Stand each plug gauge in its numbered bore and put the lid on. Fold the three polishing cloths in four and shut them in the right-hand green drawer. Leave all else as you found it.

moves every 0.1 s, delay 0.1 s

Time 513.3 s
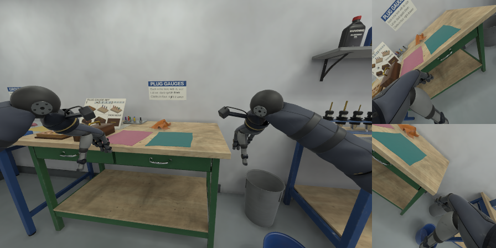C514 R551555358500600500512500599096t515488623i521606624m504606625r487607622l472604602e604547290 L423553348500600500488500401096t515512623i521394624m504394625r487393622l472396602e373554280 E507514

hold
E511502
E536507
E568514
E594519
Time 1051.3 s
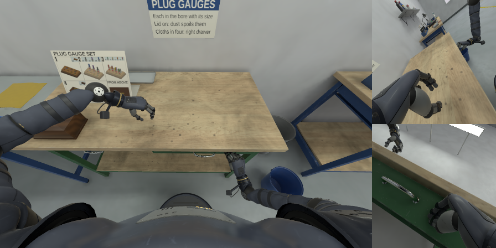C554 R562679324472536589489407534000t515542624i523551625m505549624r490541561l478540555e606615249 L451621347514599504405515473034t514477624i524428625m507429625r490460566l478461559e374568278 E500554

hold
R500500501
hold
hold
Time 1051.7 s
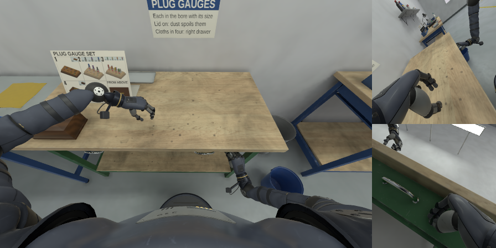C554 R562679326472536589489407535000t515543624i523551625m505550625r490541561l478540555e605616250 L451621347514599504405515473034t514477624i524428625m507429625r490460566l478461559e374568278 E500554

R500500501
R500500503m500499500
R500500504
R500500504
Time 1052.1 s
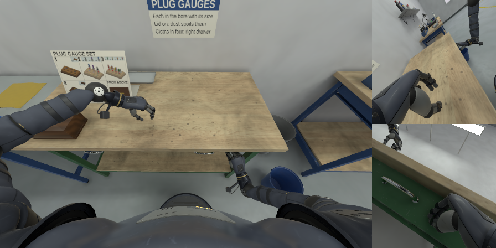C554 R562679327472536589489407535000t515543624i523551625m505550625r490541561l478540555e605616250 L451621347514599504405515473034t514477624i524428625m507429625r490460566l478461559e374568278 E500554

R500500505
R500500506
hold
hold
R501501501 L499501498500499500500t501502500i500499500m500498500
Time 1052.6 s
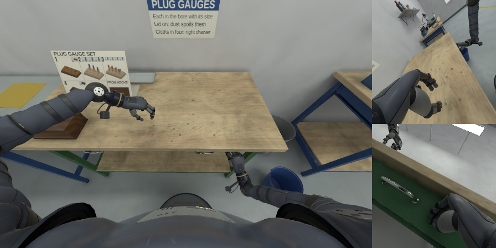C554 R562678328472536589489407534000t515542624i523551625m505548624r490541561l478540555e605616251 L451621347514599504405515473034t514477624i524428625m507429625r490460566l478461559e374568279 E500554

R501501497 L497501494500498499500t501504500i500497500m500496500
R501500491t501501499i500500499m500503501r500500501l500500501 L495500489500496499500
R502499485t500496500i500503500m500506501r500500502l500500502 L493499485501495499500t500505500i500496500m500496500
R502499481t500491500i501507500m500509500 L492500482501495498500
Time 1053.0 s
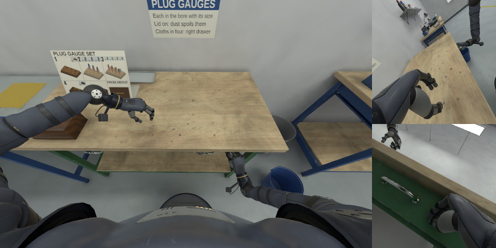C555 R562678325472536589489407535000t515542624i524551625m505550625r490541561l478540555e605615249 L450621344515599505406516470040t515480624i524426625m507425625r490460566l478461559e372567274 E500554

R502499481t500493500i500505500m501507500r500500502l500500502 L492500482500495498500t500504500i500496500m500496500
R501499482t500493500i500507500m501507500r500500502 L493500484500495498500
R502499483t500495500i500505500m501505500r500500502l500500502 L493500485501495498500t500504500i500496500m500496500
R502499485t500495500i500505500m500505500r500500502l501500501 L493501486501496499500
